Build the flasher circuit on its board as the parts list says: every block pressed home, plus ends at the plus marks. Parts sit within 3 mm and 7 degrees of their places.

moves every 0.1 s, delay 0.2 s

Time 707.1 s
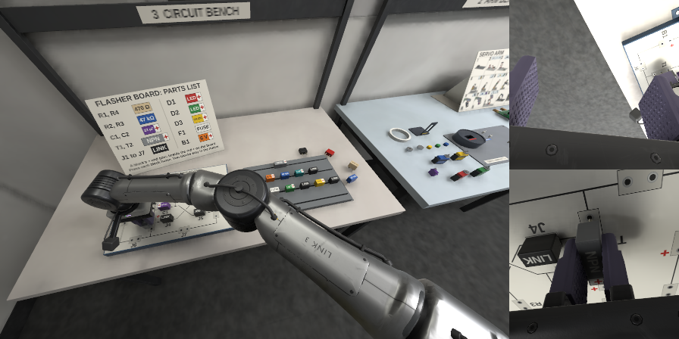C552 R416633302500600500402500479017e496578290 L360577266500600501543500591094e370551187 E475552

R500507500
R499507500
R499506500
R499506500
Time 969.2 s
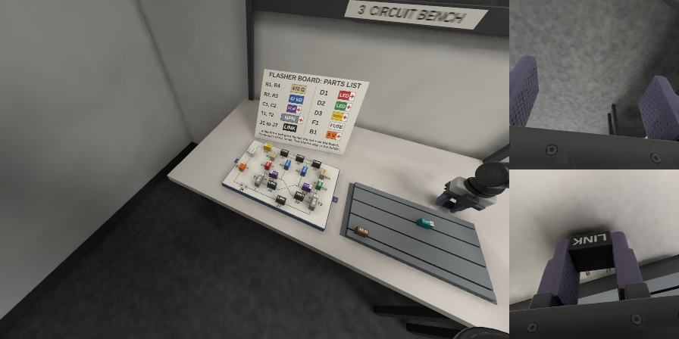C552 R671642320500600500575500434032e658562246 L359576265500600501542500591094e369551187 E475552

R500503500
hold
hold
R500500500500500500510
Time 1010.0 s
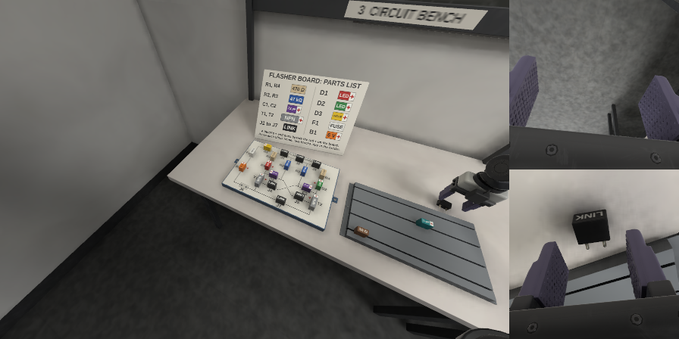C552 R671636320500600500575500434055e658563244 L359577265500600501542500591094e369551187 E475552

R500515500
R500508500
R500503500500500500460
R500500500500500500460
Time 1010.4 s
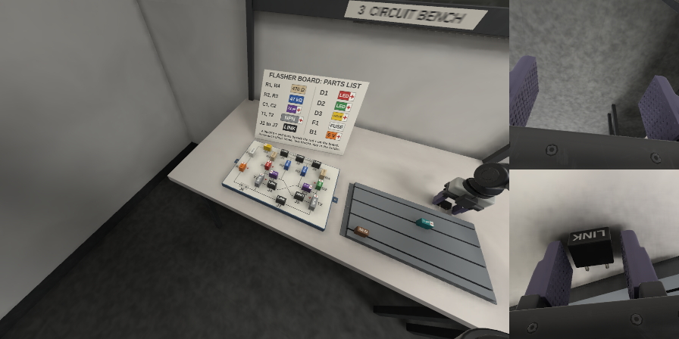C552 R671643320500600500574500433047e658564246 L359577265500600501542500591094e369551187 E475552

R500500500500500500462
hold
R500499500
R499494500
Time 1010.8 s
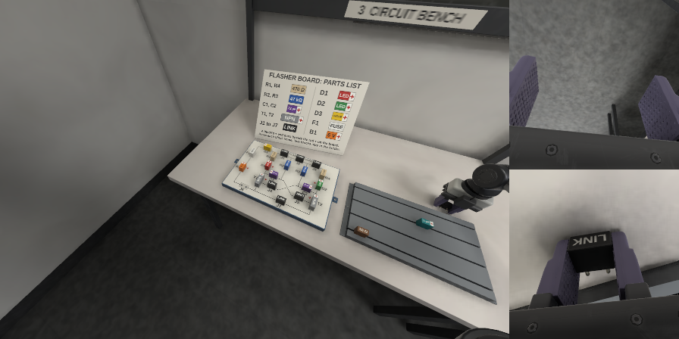C552 R671644320500600500574500433032e658564246 L359577265500600501542500591094e369551186 E475552

R499488499
R499477499
R500469499
R500473500500499500500
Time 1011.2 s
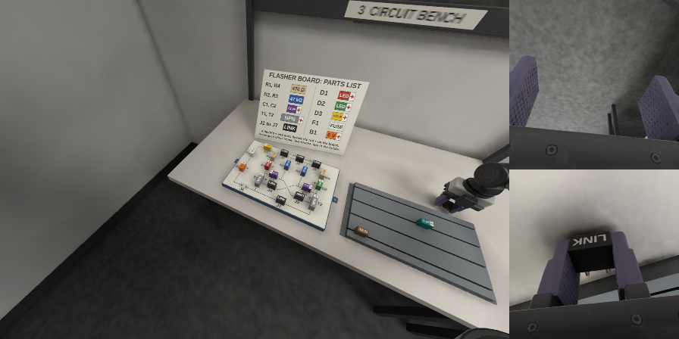C552 R671641319500600500574500433032e658563244 L359577265500600501542500591094e369551187 E475552

R501486501
R501509501
R500527501
R500527500
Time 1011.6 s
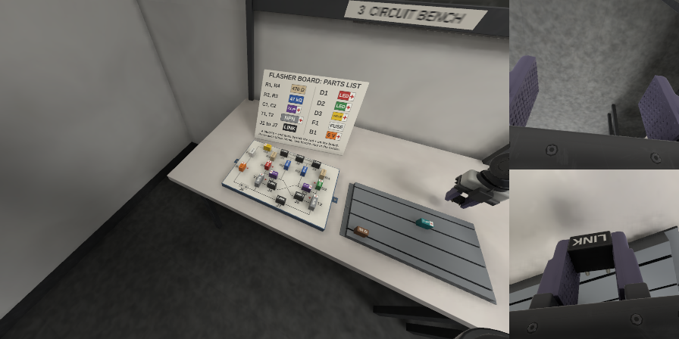C552 R671632319501600501575500434032e659561242 L359577265500600501542499591094e369551187 E475552

R500518500
R500508500
hold
hold
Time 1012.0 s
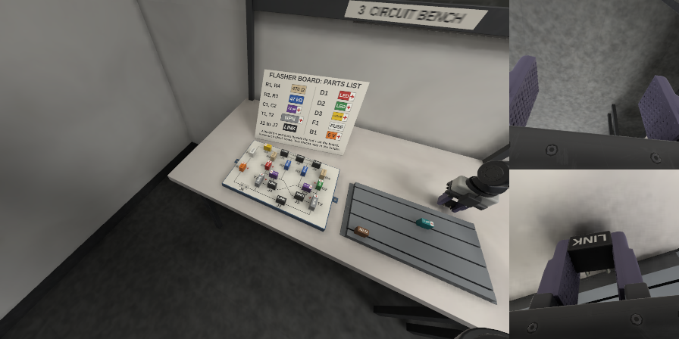C552 R671641320500600500575500434032e658563245 L359577265500600501542500591094e369551186 E475552

R500500500
R500502501
R501504501
R501505501
R500505500
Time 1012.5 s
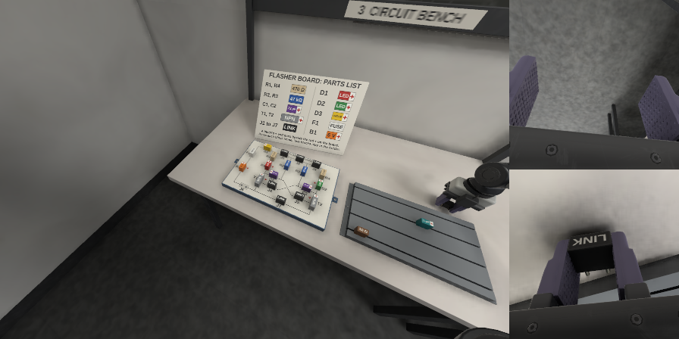C552 R671642320500600500575500434032e658563246 L359577265500600501542500591094e369551186 E475552

hold
R500502500
hold
R500500500
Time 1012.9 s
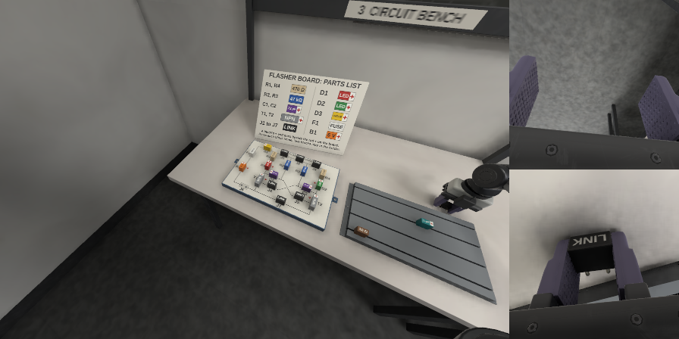C552 R671644320500600500575500434032e658564246 L359577265500600501542500591094e369551187 E475552

R500500500500499500510
hold
hold
hold
hold
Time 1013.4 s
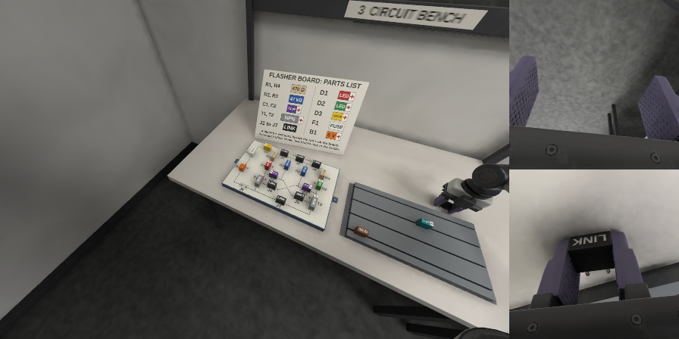C552 R671644320500600500575500434035e658564246 L359577265500600501542500591094e369551187 E475552

R500495500
R500489500e501501495
R500477500
R500465500500501500513
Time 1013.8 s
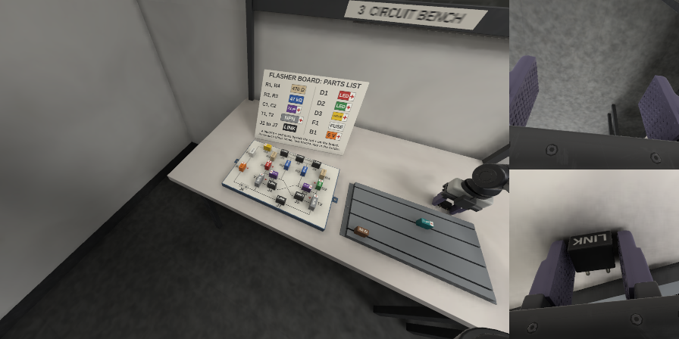C552 R671643320500600500575500434042e658564246 L359577265500600501542500591094e369551187 E475552

R500468499
R499481499
R499498499
R500509500
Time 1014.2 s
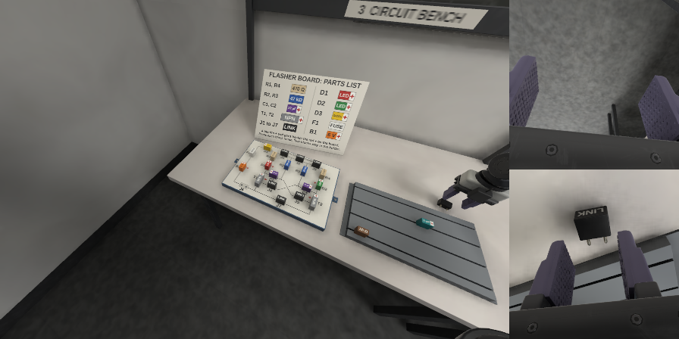C552 R671630320501600500575500434046e659561242 L359576265500600501542499591094e369551187 E475552

R500510500
hold
hold
R501505501500500500492
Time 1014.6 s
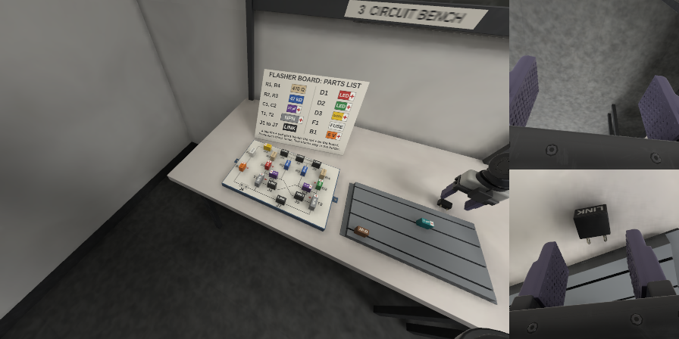C552 R671633320500600500575500434055e659562243 L359576265500600501542500591094e369551187 E475552

R501512501
R501519501500499500500
R500522500
R500520500
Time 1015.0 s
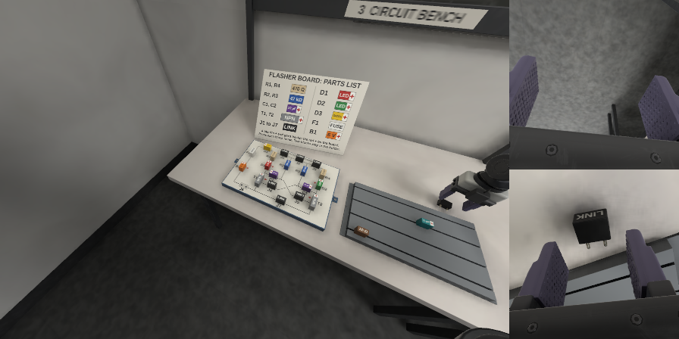C552 R671636320500600500575500434048e658562244 L359576265500600501542500591094e369551187 E475552

R500514500
R500507500
R500503500500500500460
R500501500500500500460
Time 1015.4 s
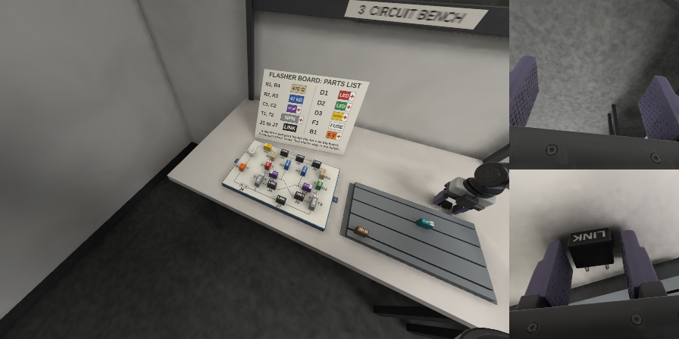C552 R672643320500600500575500434047e658564246 L359576265500600501542500591094e369551187 E475552

R500500500500500500460
hold
R500500500500500500460
hold
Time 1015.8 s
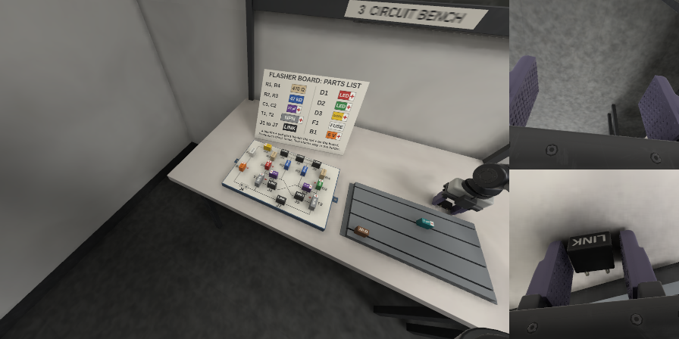C552 R672644320500600500575500434041e658564246 L359576265500600501542500591094e369551187 E475552

R500499500
R499495499
R499488498
R499477499
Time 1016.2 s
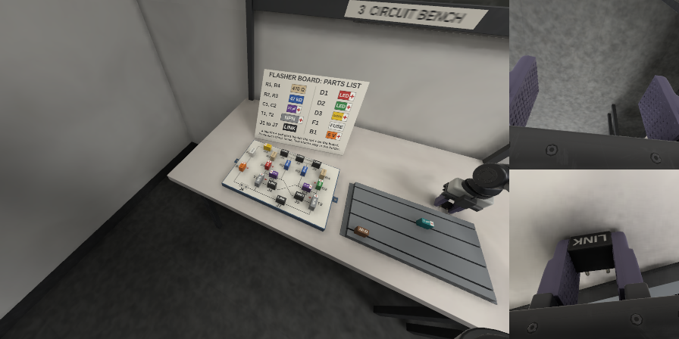C552 R671643320500600500575500434032e658564246 L359576265500600501542500591094e369551187 E475552

R500468500
R500473501e501498491
R500486501
R500509500
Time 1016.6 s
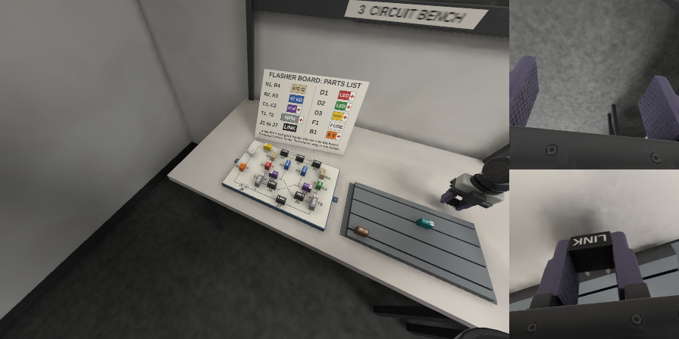C552 R671633319501600500575500434032e659561242 L359576265500600501542500591094e369551187 E475552

R500527500
R500528500
R500518500
R500508500
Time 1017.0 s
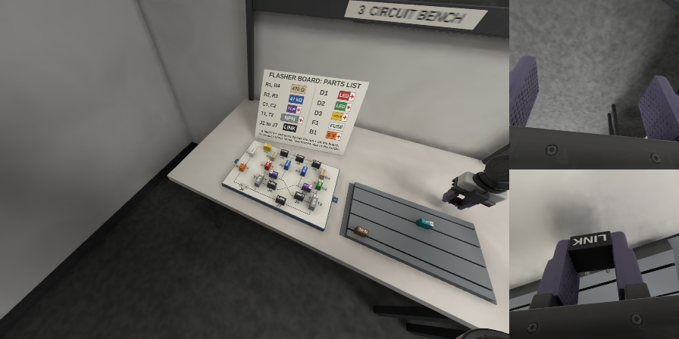C552 R671638319500600500575500434032e658563244 L359577265500600501542500591094e369551187 E475552

hold
hold
hold
R501501500
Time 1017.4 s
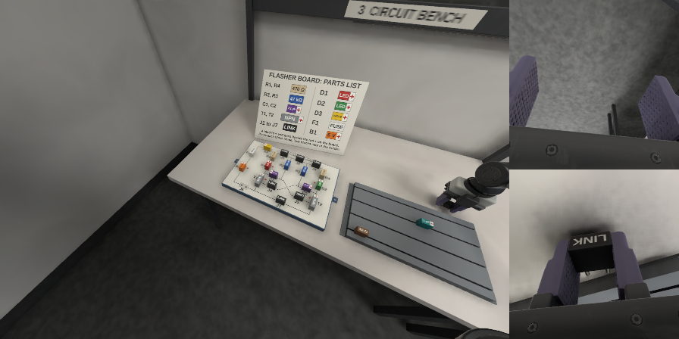C552 R671641320500600500575500434032e658564245 L359577265500600501542500591094e369551187 E475552

R501504500
R500505501
R500505501
R500504500
hold
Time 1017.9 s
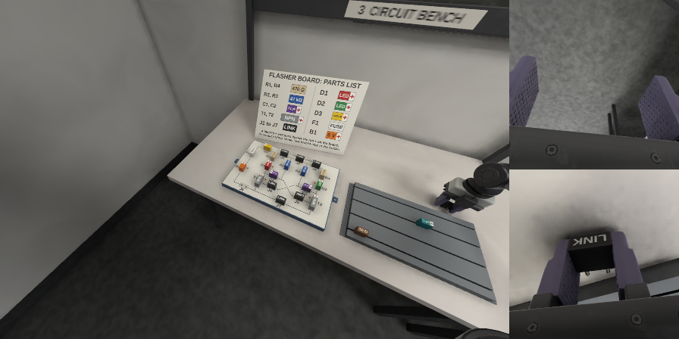C552 R671643320500600500575500434032e658564246 L359577265500600501542500591094e369551187 E475552

R500501500
hold
hold
R500500500500500500510
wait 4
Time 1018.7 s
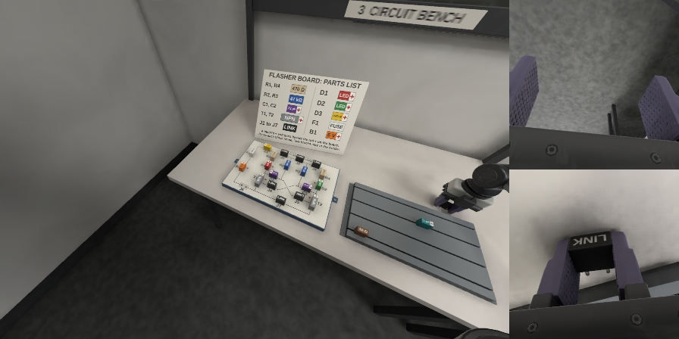C552 R671644320500600500575500434032e658564246 L359577265500600501542500591094e369551186 E475552

hold
R500499500
R500494500
R500485500
R500471500
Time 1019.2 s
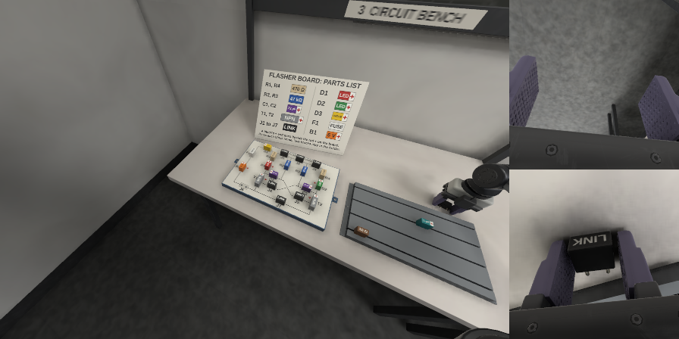C552 R671643320500600500575500434042e658564246 L359577265500600501542500591094e369551187 E475552

R500464500500501500513
R500473499
R499488499
R499503500
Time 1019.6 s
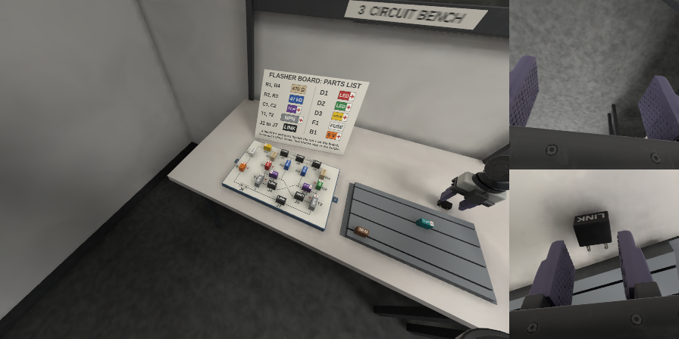C552 R671632320500600500575500434042e659561242 L359577265500600501542499591094e369551187 E475552

R499510500
R500509500
hold
hold
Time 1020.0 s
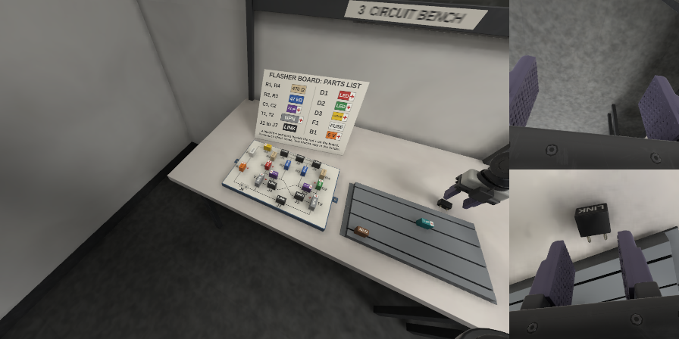C552 R671632320500600500575500434042e659561243 L359577265500600501542500591094e369551187 E475552

hold
hold
R501505500500500500492
R501511501
R501518501
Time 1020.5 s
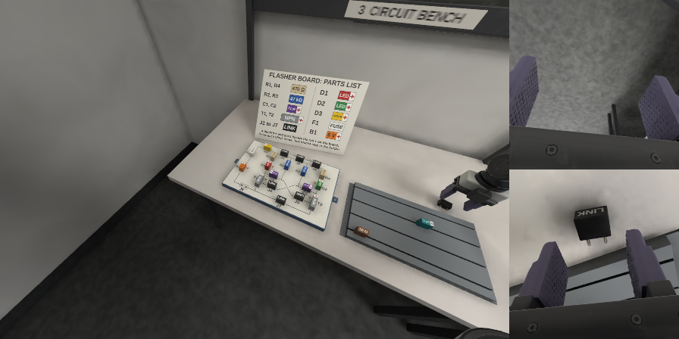C552 R671634320500600500575500434055e659562243 L359577265500600501542500591094e369551186 E475552

R500521500
R499520499
R500515500
hold
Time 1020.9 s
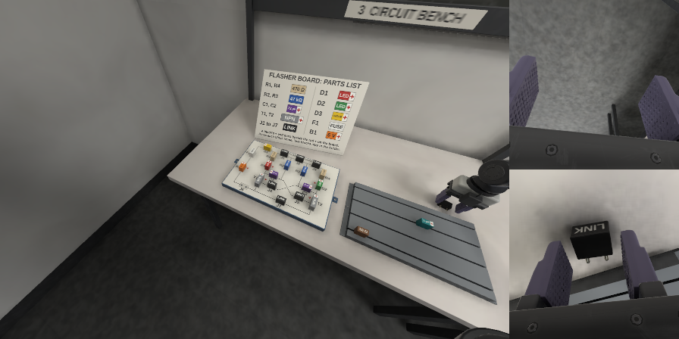C552 R671642320500600500575500434047e658563246 L359577265500600501542500591094e369551186 E475552

R500502500500500500460
R500500500500500500460
R500500500500500500460
R500500500
hold
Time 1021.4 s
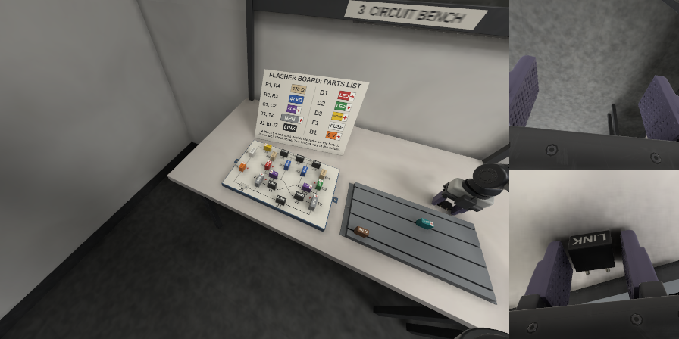C552 R671644320500600500575500434047e658564246 L359577265500600501542500591094e369551187 E475552

R500500500500500500462
hold
hold
R500499500
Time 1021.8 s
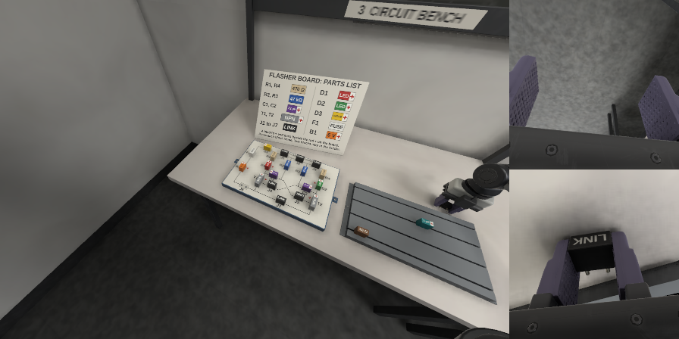C552 R671644320500600500575500434032e658564246 L359577265500600501542500591094e369551186 E475552

R499495499
R499489498
R499477499e501497490
R500468500e501496487
R500473501e501498492
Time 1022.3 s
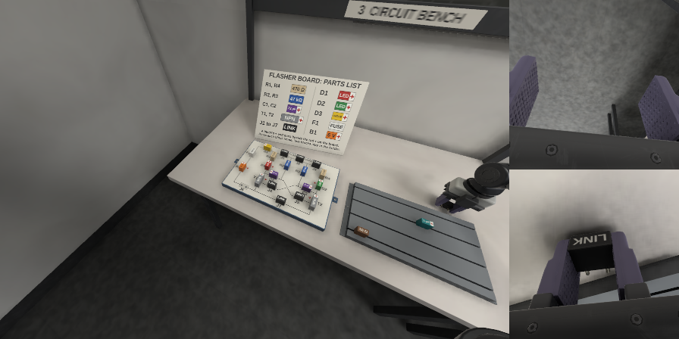C552 R671640319500600500575500434032e658563244 L359577265500600501542500591094e369551187 E475552

R501486501
R500510501
R500527501
R500528500
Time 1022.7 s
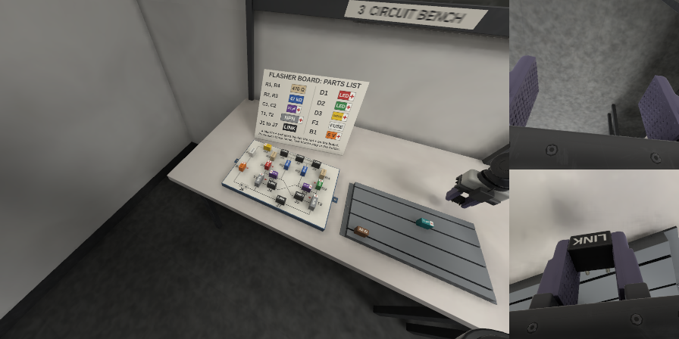C552 R671631319500600500575500434032e659562242 L359576265500600501542499591094e369551187 E475552

R500518500
R500508500
hold
hold
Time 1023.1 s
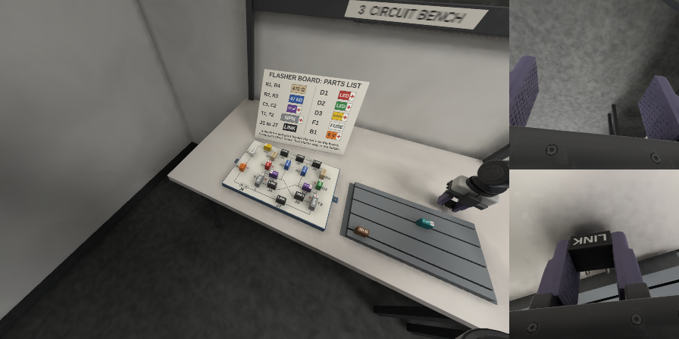C552 R671641320500600500575500434032e658564245 L359576265500600501542500591094e369551187 E475552

hold
R500502500
R500505500
R500506500
R500504500
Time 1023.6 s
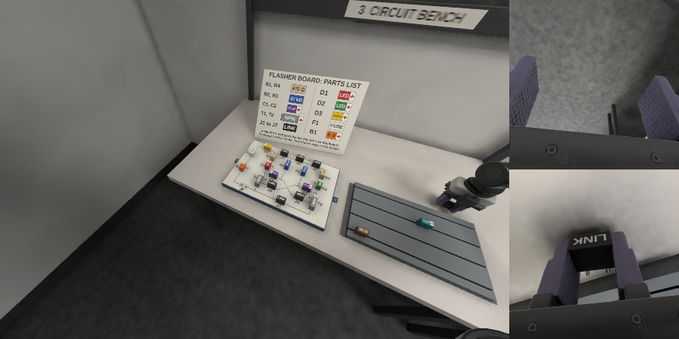C552 R671642320500600500575500434032e658564245 L359577265500600501542500591094e369551187 E475552

R500502500
R500501501
hold
hold
R500500500500500500510
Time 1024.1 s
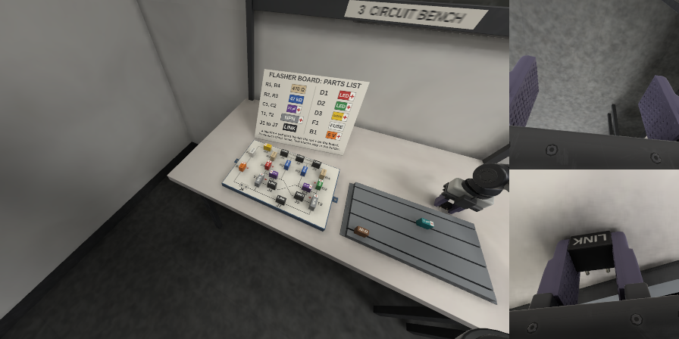C552 R671643320500600500575500434032e658564246 L359576265500600501542500591094e369551187 E475552

hold
hold
hold
hold
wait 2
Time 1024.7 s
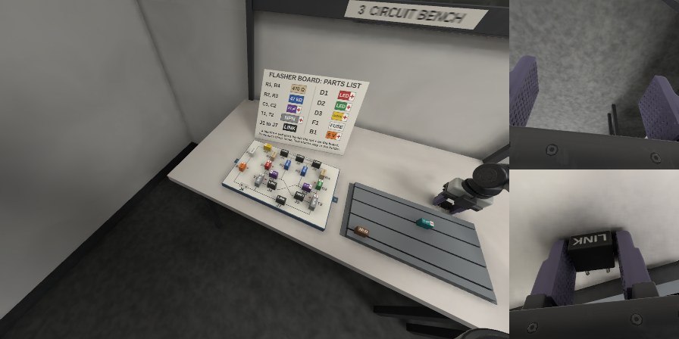C552 R671643320500600500575500434042e658564246 L359576265500600501542500591094e369551187 E475552

R500495500
R500487500
R500474500
R500464499500500500513
R500470499
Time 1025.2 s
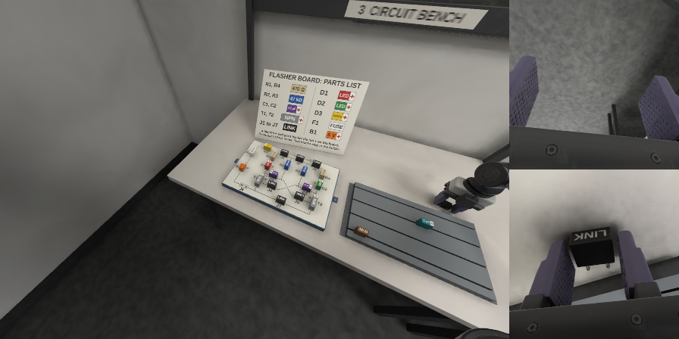C552 R671641320500600500575500434042e658564245 L359576265500600501542500591094e369551187 E475552

R500485499
R499501500
R499510500
R500510500
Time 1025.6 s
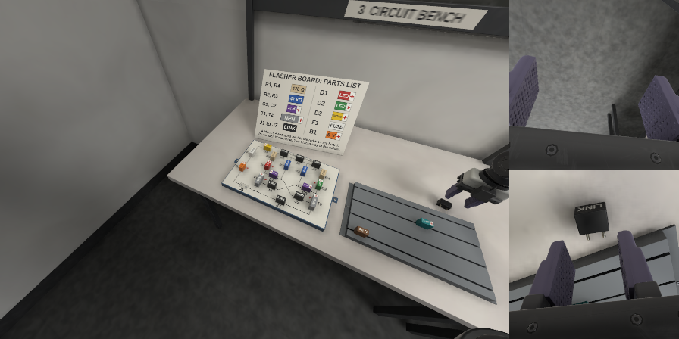C552 R671630319500600500575500434044e659561242 L359577265500600501542499591094e369551187 E475552

hold
hold
hold
hold
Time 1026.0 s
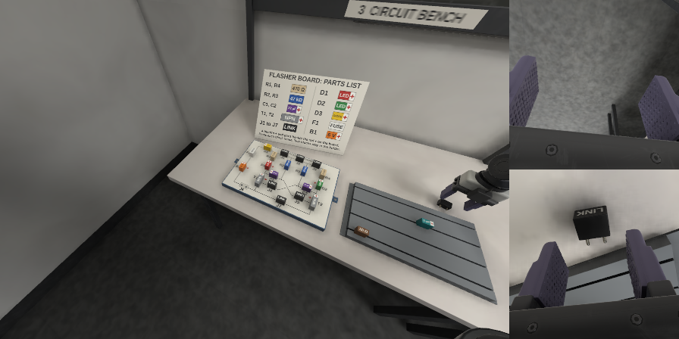C552 R671633319500600500575500434055e659562243 L359576265500600501542500591094e369551187 E475552

hold
R500505501500500500492
R501511501
R500518501
R500522500500501500500
R499520500
